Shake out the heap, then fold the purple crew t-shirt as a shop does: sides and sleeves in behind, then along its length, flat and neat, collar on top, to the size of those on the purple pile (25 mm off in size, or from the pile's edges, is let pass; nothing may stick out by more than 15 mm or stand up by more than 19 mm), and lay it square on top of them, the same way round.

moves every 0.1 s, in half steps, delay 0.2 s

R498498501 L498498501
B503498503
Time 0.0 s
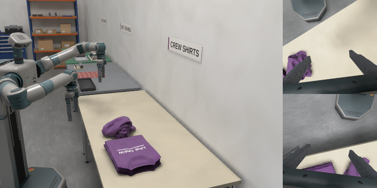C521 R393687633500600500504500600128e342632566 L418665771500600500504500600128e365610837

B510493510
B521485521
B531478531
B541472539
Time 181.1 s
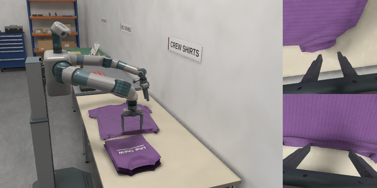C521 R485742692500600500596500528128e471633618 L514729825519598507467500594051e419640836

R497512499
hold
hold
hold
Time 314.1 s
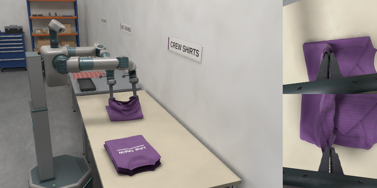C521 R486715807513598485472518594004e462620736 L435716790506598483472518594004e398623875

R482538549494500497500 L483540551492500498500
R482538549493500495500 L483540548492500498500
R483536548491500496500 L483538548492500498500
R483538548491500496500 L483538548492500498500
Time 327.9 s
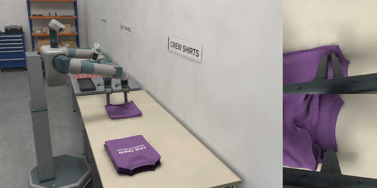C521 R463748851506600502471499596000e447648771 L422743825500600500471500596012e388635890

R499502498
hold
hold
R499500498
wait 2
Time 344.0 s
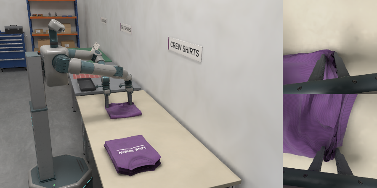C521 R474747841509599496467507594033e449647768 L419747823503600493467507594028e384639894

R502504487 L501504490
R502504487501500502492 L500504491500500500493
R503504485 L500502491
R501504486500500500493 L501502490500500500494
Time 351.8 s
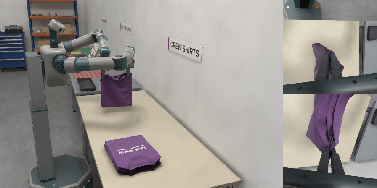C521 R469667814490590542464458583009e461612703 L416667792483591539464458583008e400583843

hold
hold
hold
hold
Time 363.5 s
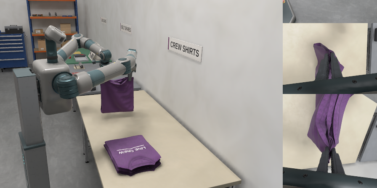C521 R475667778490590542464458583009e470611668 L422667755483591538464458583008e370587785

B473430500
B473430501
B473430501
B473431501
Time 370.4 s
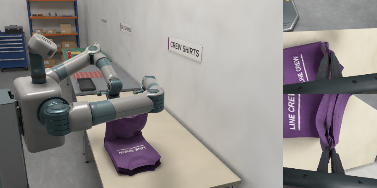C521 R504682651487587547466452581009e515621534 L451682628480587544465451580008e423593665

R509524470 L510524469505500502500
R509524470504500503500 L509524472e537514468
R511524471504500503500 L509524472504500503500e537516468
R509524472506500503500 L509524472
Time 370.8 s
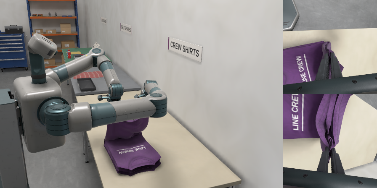C521 R506687646487586549466449579009e518624528 L453686623480586547466449579008e429596660

R509522472 L509524472504500503500
R508522473505500502500 L509524475
R507520476 L509522475504500500500
R506518478 L506518478
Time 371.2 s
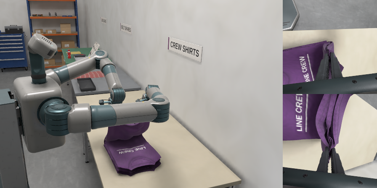C521 R508691642486585551467447578009e520628522 L455691619479585548466448578008e434598655

R505514484503500501500 L504514482503500501500
R503508489
hold
hold
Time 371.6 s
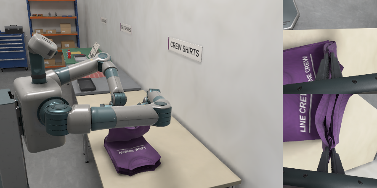C521 R510694638485584552467446577009e522630518 L457694616478584550467446577008e439601651

hold
hold
R499498494 L501500493502500499500
R500500488503500501500 L503500489
R505502481 L505502481503500501500
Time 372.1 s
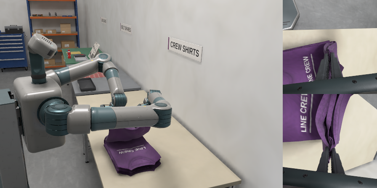C521 R510695638485584553467445577009e522631517 L457695615478584550467446577008e439602651

R507504476504500503500 L507504476504500503500
R509504472505498502500 L509506470505502502500
R510504469506498503500 L512506468505502502500
R512506468506500503500 L512506468505500502500
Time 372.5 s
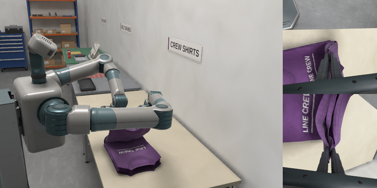C521 R511696635485583554468444576009e523631514 L458695612478583551467444576008e441602648

R512506468506500503500 L511506466505500502500
R510506469 L511506466505500502500
R512506468505500502500 L511506466505500502500
R512504468505500502500 L512508468505500502500e527502453
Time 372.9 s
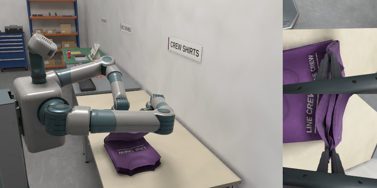C521 R513697630483581557468441574009e524634508 L460697607477581553468442575008e446604642

R511506466506500503500e505510463 L512508468505500502500e525492450
R510504469e505510468 L510506469505500502500e526488444
R511504471504500503500 L509504472505500502500e522486449
R507504476504500503500 L507504476
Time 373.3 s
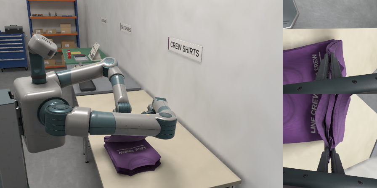C521 R515698625482579559469439573009e525636501 L463698602476579556469439573008e451605634

R504504482 L504504482503500501500
R501500490503500501500 L501502490
R498498497 L500500496
hold
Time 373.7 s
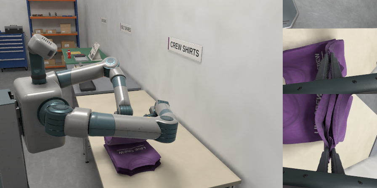C521 R517699621481578560470437572009e526637496 L464699598475578558469437571008e454603627

hold
hold
hold
hold
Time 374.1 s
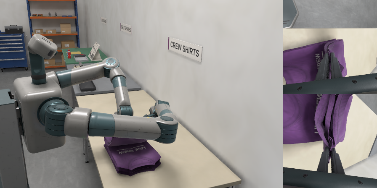C521 R517699621481578560469437571009e526637495 L465699598475578558469437571008e454603626

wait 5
R499502498 L497502499
R500508496503500501500 L498508497503500501500
R501516493 L501516493
R502522487505500502500 L503522489504500503500
R502526487505500502500 L504526486505500502500
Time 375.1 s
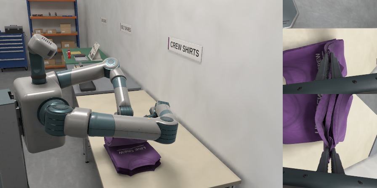C521 R518700620481577561469437571009e526638495 L465700597475577558469437571008e454604626

R503528485505500502500 L503528485505500502500
R504530486505500502500 L503530485505500502500
R505532484505500502500 L503530485
R506532485505500502500 L504530486505500502500
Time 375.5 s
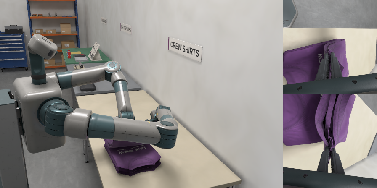C521 R519704618481576563470435569009e526641492 L466705595474575560470434569008e457608622

R504532486505500502500 L503532485
R501532486505500502500 L504532486505500502500
R501532486505500502500 L504532486
R501532486505500502500 L502532487504500503500
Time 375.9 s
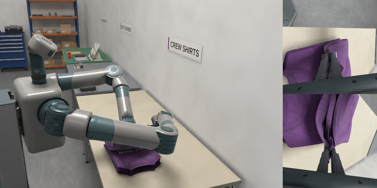C521 R520710616480574565471433568009e525646489 L467710593473574562471432568008e459613617

R504532486505500502500 L502532487504500503500
R504532486504500503500 L502534487505500502500
R503532489504500503500 L502534487
R503532489504500503500 L502534487504502500500
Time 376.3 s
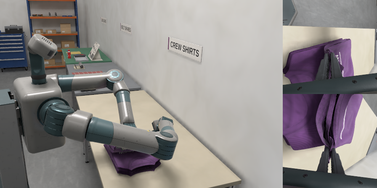C521 R521716613479572566471431566008e524651486 L468716590472572564472430566008e461618613

R502532487505500502500 L502534487503502501500
R502532487505500502500 L503534489504500503500
R502534487505500502500 L503532489504500503500
R503534489505500502500 L502534487505500502500
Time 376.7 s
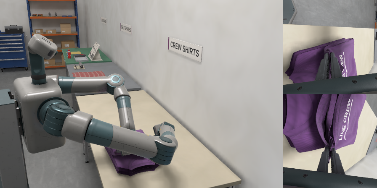C521 R522721611478570568472429564008e523655484 L468721588472570566472429564008e462624609

R503534489 L503532489e502544478
R501530490505500502500 L503532489504500500500e498552488
R500530488 L503530489e497552490
R501524490 L500526491503500501500e498542488
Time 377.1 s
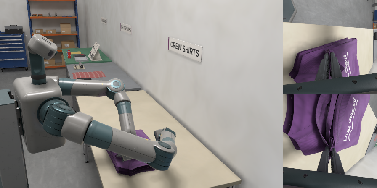C521 R523727609477568570473427563008e521660482 L469727586471568567473427563008e462630604

R501518493503502501500 L499520494e499530487
R498510497
R497506499 L497506499
hold
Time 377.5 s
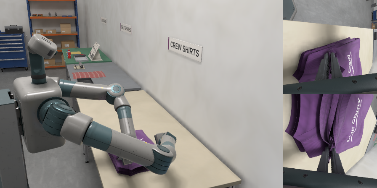C521 R523731608477567571473425561009e520664480 L470731585471567568473426561008e462636602

hold
L497500504500500500500
hold
R496502500498500501507 L497500502
L497498502
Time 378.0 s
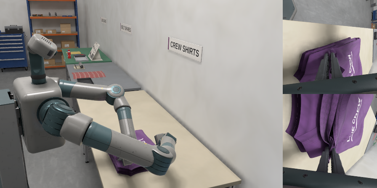C521 R523731608477566572474425561009e519664480 L470732584471567568474426561008e462637602

R497498502497498499510 L495496503500500500505
R495496503497498499504 L496494505
R495496503 L496492505500500500506
R495492503 L497490504
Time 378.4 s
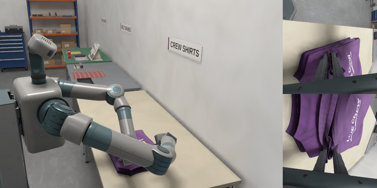C521 R523731607477566571474425561020e519664480 L470731585471567569474425561013e462637602

R494490501499500498506 L497490502
R496492500 L497490502
L497494502
hold
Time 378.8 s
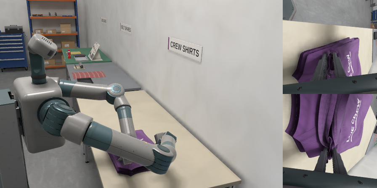C521 R523731608476567570473426562020e520663480 L470730585471567569474425561019e462636603

hold
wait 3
R500496496497500499500 L500498496497500499500
R501496490495500498500 L503498489494500497500
R505496481492500498500e508478498 L505498481491500496500
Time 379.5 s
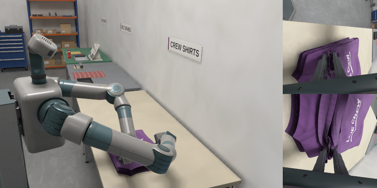C521 R523730608477567570473426562020e520663480 L470730585471567569474425561019e462636603

R509498475490502494500 L508498473490500494500
R510498469487502493500 L509500467487500493500
R513496465487502493500 L512500464484500493500
R514496463485500494500 L514500463484500493500
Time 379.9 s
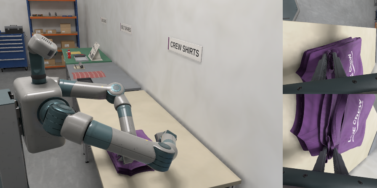C521 R524730605478571567472429565020e521660479 L471730582472570565472429565019e462635603

R515498462484500493500 L515498464484498493500
R514498463482500492500 L515500462482498492500
R513500461479500491500 L515500462479500491500
R514498463478500489500 L514500460476500490500
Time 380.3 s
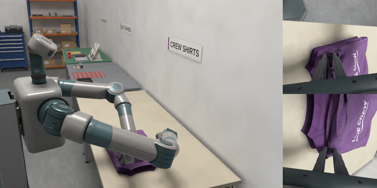C521 R527730599481576562470436570020e522655477 L474730576475577559469436570019e462634603

R513500461476500490500 L513500461476500490500
R514496463476500490500 L514498463476500490500
R514496463476500490500 L513496465478500489500
R512488468476500490500 L512490468478500489500
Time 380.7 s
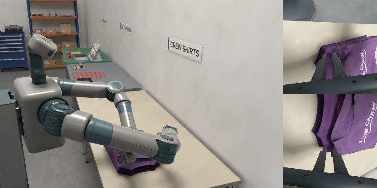C521 R529730593486584552467446578020e524650477 L476730569479585549466447578019e462633606

R508482473479498491500 L508484473479500491500
R505474481482500492500 L507476480482500492500
R503470485482500492500 L503470485482500492500
R500468488482500492500 L503466489482500492500
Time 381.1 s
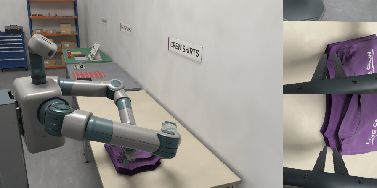C521 R532729587490591541464458583020e525645479 L479729564483591538464458583019e461632610

R501464493483500494500 L501464493484500493500
R499464498485500494500 L499464498485500494500
R497462504488500495500 L497464502488500495500
R494464506490500494500 L494464506491500496500
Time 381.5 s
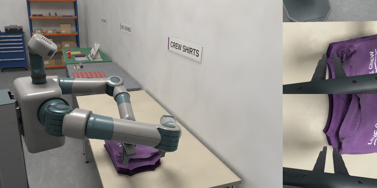C521 R532724586494594533463468587020e526639481 L480724563487595530462468587019e460629616

R493464508491500496500 L494464510491500496500
R492464511491500496500 L492464511491500496500
R492464511491500496500 L492464514491500496500
R492464514491500496500 L492464514491500496500
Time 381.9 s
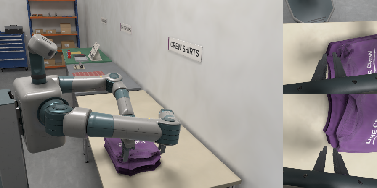C521 R532718586496596527462474589020e527634485 L479718563490597524462474589019e458625621

R491464512491500496500e500472537 L492466514491500496500
R492464511491500496500e500466537 L492466511491500496500
R492464511491500496500e499468535 L491466512491500496500
R492466511491500496500e498474533 L491466512492500498500
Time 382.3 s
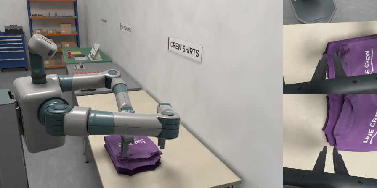C521 R531712588498597522462479590020e527630490 L478713565492598519461480590019e456622628

R492466511492500498500 L492466511492500498500
R494472510494500497500 L493472508
R493478508495500498500 L495480507495500498500
L496488505
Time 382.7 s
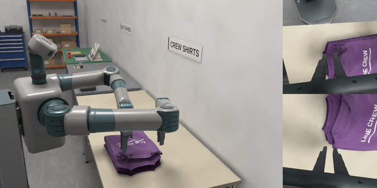C521 R531707590500598517461484591020e527625494 L478707567494599514461485591019e453619634

hold
hold
hold
R498500497505498502500 L495500503502500499503
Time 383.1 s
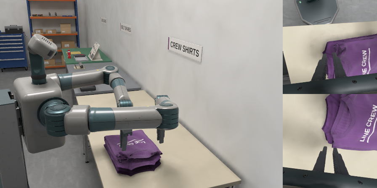C521 R530705591500599516461486591020e527623497 L477706568494599512461486591019e451617636

R498504492511498503504 L493502508502500499507
R498510485518498508500 L491506512
R500514479525500511506 L490510515503500501505
R501518477529500516500 L487514518
R500520475533498518503 L487514521504500503505
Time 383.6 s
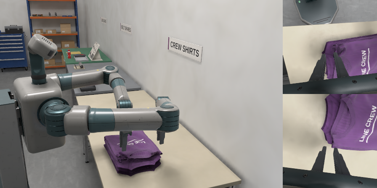C521 R530706590499598520461481590024e527625492 L477706569495599513461486591026e451618637

R500520475536498519500 L488516523
R499520478536498519500 L488516523504500503506
R496524481536498519500 L488516523
R495528487535498517504 L488516523503500501505
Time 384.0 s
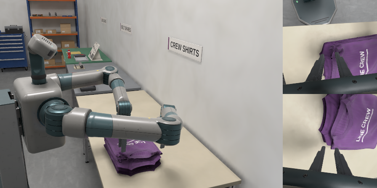C521 R531710586489592537463462585031e527632478 L475708572494599515461484591036e450619638

R493534492535498517500 L488516523503500501500
R492536498534498516500 L489516522504500500506
R493538499532498516500 L489518522
R492540502532498516504 L490518519503500501504
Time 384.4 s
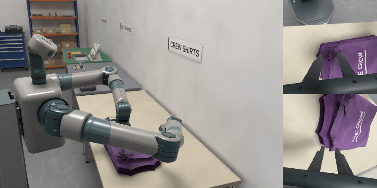C521 R530714583480582554467443575035e524642466 L474711576493598516461482590047e449620640

R492538502532498516500 L490518519503500501500
R490536503528500514500 L490516519503500501503
R494528501525500511500 L491512517
R494522501518500508500 L493508513
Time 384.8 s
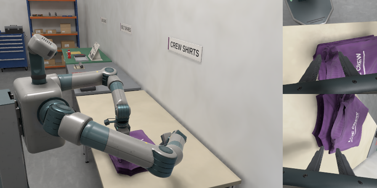C521 R530721583472569567472427563039e520655460 L473715579493598518461481590057e448622642

R495512503512500505500 L495504507
R497506502506500503500
L497500502
hold
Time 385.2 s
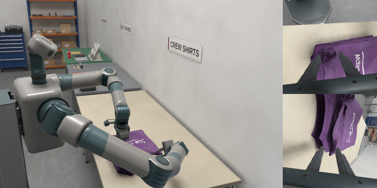C521 R529725584468559574476419554039e517663458 L472716581492598519461480590060e447623643

hold
hold
R492498502 L498500501500500500497
R489500504497500499500 L499502503497500499491
R485500506496500497500 L501504506495500498500
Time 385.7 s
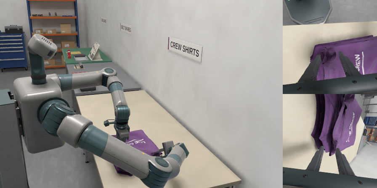C521 R529726584467557575477418553039e516664458 L472717581492598519461480590060e447623643

R482502508496500497500 L502506508494500497492
R478502510495500496500 L501506511492500498500
R475502509494500497500e507486512 L502508508491500496493
R475502509494500497500e509486516 L502508508491500496500
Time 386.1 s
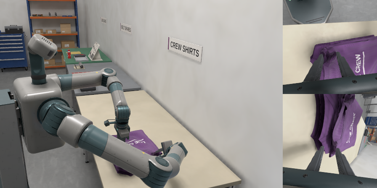C521 R528726584468559574476419554039e516664459 L472717582493598517461482590043e446624645

R475502509494500497500 L502508508491500496493
R474504510495500498500 L501510511491500496500
R477502513495502498500 L503510510491500496500
R477502515495500498500 L502512508492500498500
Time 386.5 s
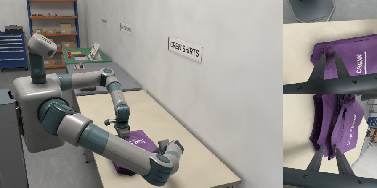C521 R524727586469562572475421557039e518662460 L473719583495599512461487591029e444625649

R480502518 L500516504
R484500520 L499518503
R485498522 L497522502499500498497
R486498524 L497522502499500498497
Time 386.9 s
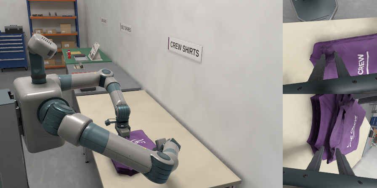C521 R521728588470564571475423559039e518660462 L474721584496600507461492592029e441627652

R486498524 L497524502
R486496524 L497524502
R488494523 L498524501e503510496
R488494523 L498522501e503508496
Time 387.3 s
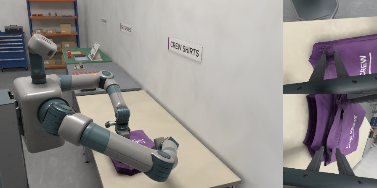C521 R519728592469564570474423559039e519661465 L474725585496600507461492592026e441630652

R488492520 L498518501e501512497
R489492517 L497514502e501510497
R492492514 L496510500e501510497
L496506500e501508497
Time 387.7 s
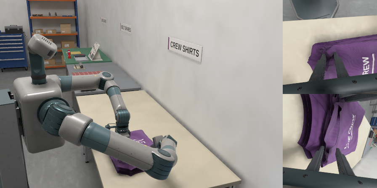C521 R517727595469564570474423559039e520661468 L474729585497600507461492592026e441632652

hold
hold
hold
R497500499500500500493 L497500499500500500494
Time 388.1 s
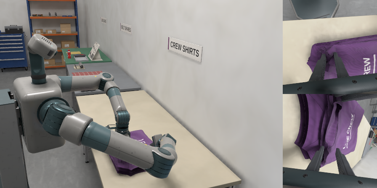C521 R516726597470564570474423559039e520660469 L474730585497600507461492592026e441633651

R498504497500500500485 L499500498500500500490
R500506496 L500500496
R500508496499500498490 L500500496500500500494
R500508496499500498492 L500498496
